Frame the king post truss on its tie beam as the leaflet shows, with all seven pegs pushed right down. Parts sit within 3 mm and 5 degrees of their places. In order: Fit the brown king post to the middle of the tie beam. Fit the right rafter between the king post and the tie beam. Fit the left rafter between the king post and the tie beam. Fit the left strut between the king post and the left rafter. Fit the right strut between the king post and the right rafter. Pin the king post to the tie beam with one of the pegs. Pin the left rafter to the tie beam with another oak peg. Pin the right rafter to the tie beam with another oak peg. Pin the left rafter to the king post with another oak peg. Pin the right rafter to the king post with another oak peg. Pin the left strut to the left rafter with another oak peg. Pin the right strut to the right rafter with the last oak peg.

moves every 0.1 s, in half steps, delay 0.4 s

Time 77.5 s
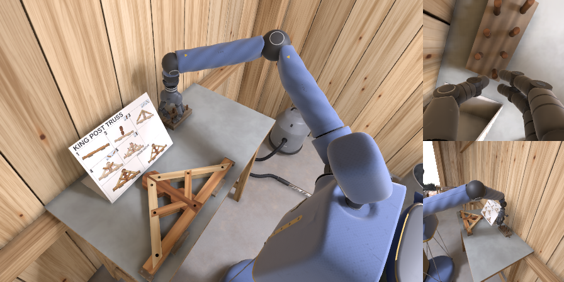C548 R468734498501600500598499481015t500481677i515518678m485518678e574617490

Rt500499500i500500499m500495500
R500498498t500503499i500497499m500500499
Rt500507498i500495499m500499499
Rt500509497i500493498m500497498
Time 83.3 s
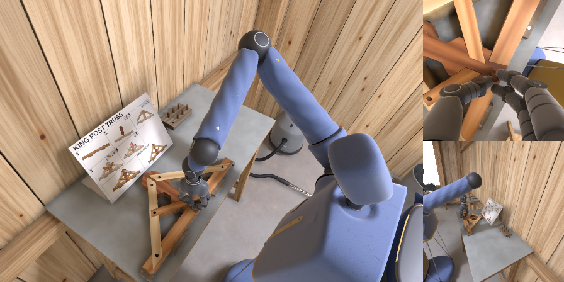C548 R504736376506600502598495481000t500489676i515514679m485506676e547607462

hold
hold
Rt500503499i500494498
Rt500499500i500499500
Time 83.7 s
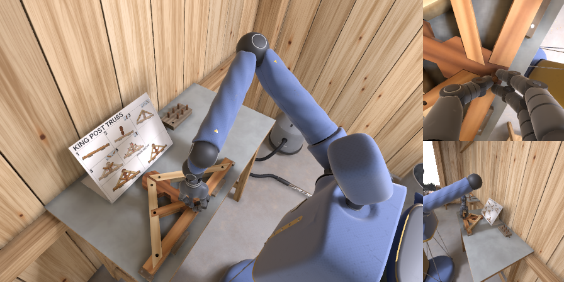C548 R504738376506600502598495481000t500489676i515514679m485506676e546609462

Rt500498500i500502500m500502500
Rt500497500i500503500m500503500
Rt500496500i500504499m500505500
Rt500493500i500506499m500508501
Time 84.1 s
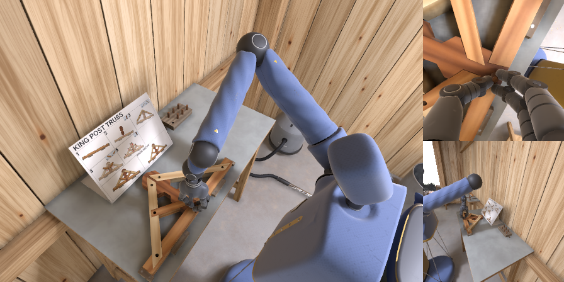C548 R504738376506600502598495481000t500489676i515514679m485506676e546609462

Rt500492500i500503499m500508501
Rt500492501i500501500m500507502
Ri500499500
Rt500496501m500503501
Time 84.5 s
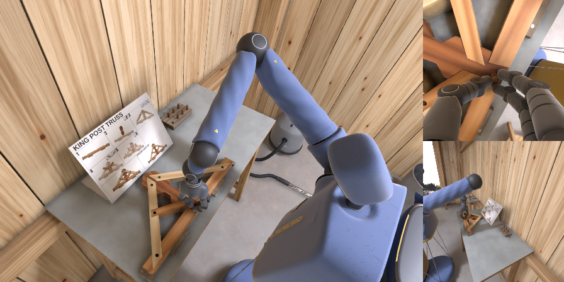C548 R504738376506600502598495481005t500486676i515517679m485509676e546609462

hold
hold
R500488498
R500472500
